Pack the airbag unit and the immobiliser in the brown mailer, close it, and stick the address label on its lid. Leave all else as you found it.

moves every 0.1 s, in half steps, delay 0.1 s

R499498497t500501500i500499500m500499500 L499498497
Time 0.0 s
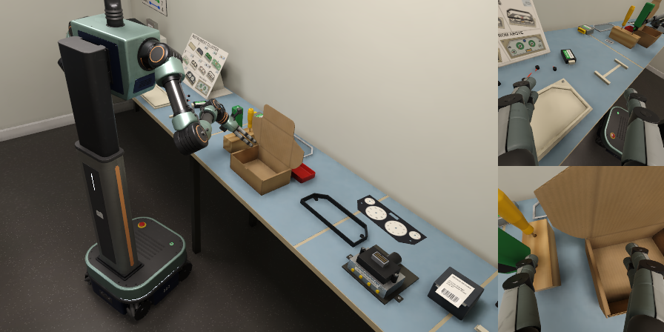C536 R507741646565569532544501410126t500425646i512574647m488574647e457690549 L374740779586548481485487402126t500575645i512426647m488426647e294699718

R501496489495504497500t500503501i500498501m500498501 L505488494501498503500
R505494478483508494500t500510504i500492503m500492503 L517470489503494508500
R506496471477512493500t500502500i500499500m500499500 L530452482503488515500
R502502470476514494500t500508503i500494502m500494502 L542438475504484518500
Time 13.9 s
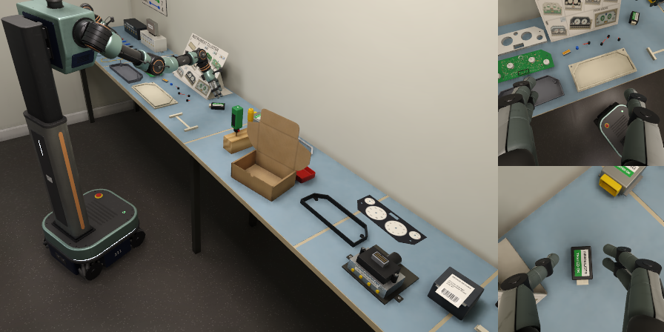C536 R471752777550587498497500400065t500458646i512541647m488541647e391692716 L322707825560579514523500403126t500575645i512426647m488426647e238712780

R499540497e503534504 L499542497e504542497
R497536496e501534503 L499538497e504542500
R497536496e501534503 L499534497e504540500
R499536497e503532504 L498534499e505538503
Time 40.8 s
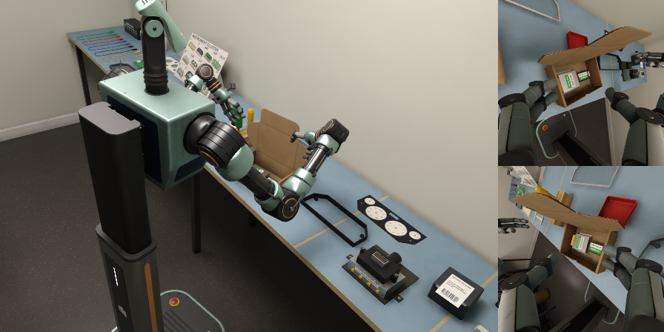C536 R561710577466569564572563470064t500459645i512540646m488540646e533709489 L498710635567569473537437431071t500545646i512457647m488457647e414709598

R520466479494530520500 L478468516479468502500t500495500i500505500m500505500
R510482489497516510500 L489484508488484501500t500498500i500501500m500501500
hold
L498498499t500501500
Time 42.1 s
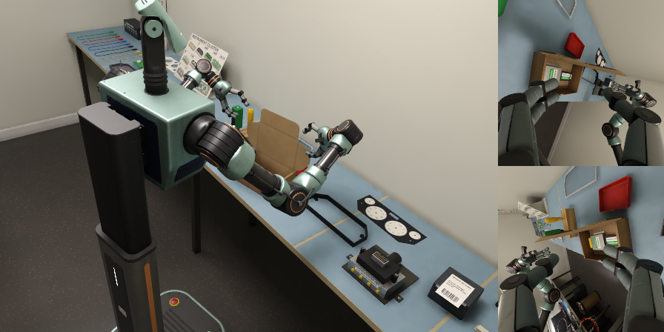C536 R568706581456558568523581446066t500458645i512541646m488541646e540702491 L501706642572558462556419482067t500542646i512459647m488459647e414703606

R499512542490514545500 L542512501455486504500
R481514542494508529500t500501500i500500501m500499500 L543514486470492502500i500501500m500501500
R468516540497500514500 L541514476485500499500
R466514536502496505500 L541514472496504498500t500499500
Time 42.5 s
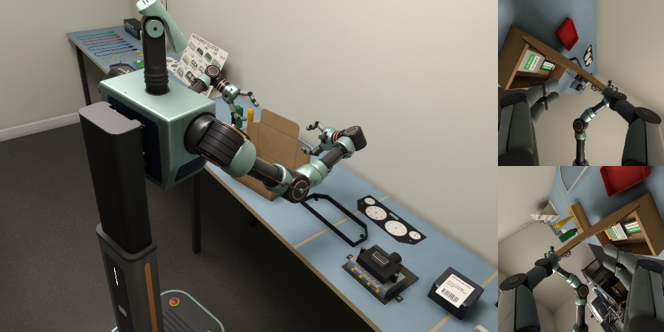C536 R568709591444546569490579439067t500457645i512542646m488541646e540698500 L511709643574546451559421517067t500542646i512459647m488459647e423698607

R468512531505492498500t500504500i500496500m500497500 L534514473505508496500t500496500i500503500m500503500
R472510524509490491500t500501500i500499500m500499500 L527510474508510493500t500499500i500501500m500501500
R480506512515488483500i500499500 L515504481518512487500
R488502501521488477500i500499500 L502500488525514482500t500500499
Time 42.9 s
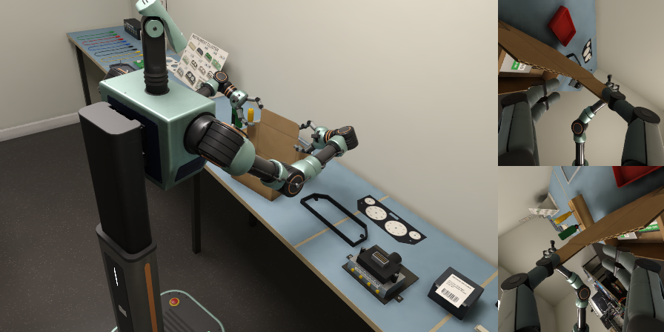C536 R561712599440543567493581442062t500460645i512540647m488540646e537697507 L519713637573543447558419513063t500540646i512461647m488461647e429697605

R490498493524488474500 L493498492529512479500t500499500
R491496491525488473500t500501500m500499500 L491496491530512477500t500499500i500501500m500501500
R492496489525490473500t500504500i500497500m500497500 L489496490532510478500
R492496489524490472500t500508499i500493499m500494499 L489498490531508480500i500501500
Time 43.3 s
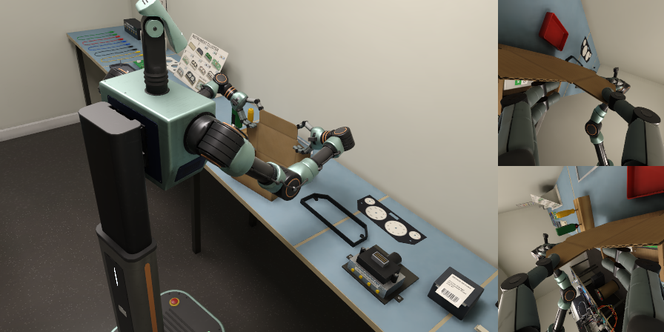C536 R559713599442543569514589456063t500459645i512540647m488540646e535700505 L519713635574543449544411491063t500540645i512460647m488461647e427700602

R490498488523492469500t500513498i500489498m500490499 L489500490532508483500t500495500i500504500m500504500
R492502489521492468500t500513498i500488498m500491499 L490502493535508484500t500490499i500508499m500507499
R493506487519492467500t500508499i500490499m500495500 L489504490535508484500t500484497i500513498m500511498
R493506487520492465500t500504500i500493500m500499500 L489506490535506484500m500510499
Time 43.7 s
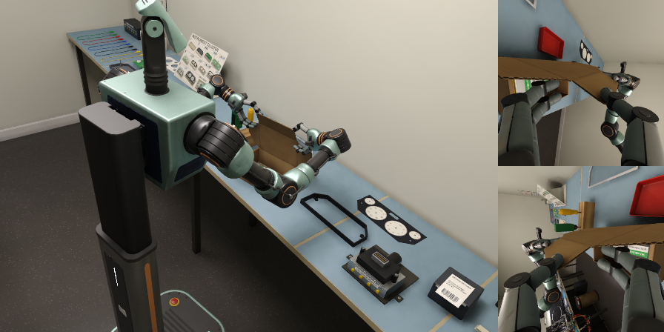C536 R558713597447544573536589472051t500466645i512537646m488531646e532705500 L518713634577544455531411467057t500537646i512461647m488464646e424705599

R493510487521492468500t500501500i500496500m500502500 L489510490535506484500t500495499i500507500m500504500
R492514489521492468500t500498501i500499501m500504501 L491516491535510484500t500499500i500501500m500499500
R493522492521488468500t500496501i500502501m500505501 L493524492533512483500t500502501i500499501m500497501
R494528495522486471500t500497501 L493532492531514484500t500504501i500496501m500495501
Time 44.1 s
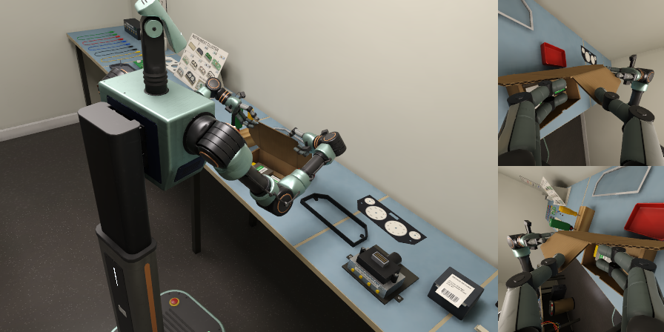C536 R556716595454545576559580488048t500467645i512533646m488531646e529710495 L516715632581545462518420443042t500530644i512471646m488471646e420710595

R493532496517486475500t500498500i500503500m500502500 L497534494527514487500t500505501i500494501m500495501
R495528497514488478500i500503500 L498530495523512490500t500504501
R496516498509492487500i500503500 L500518496514508494500t500504500i500495500
R499502497i500501500 L496504498t500501501i500497501m500501500
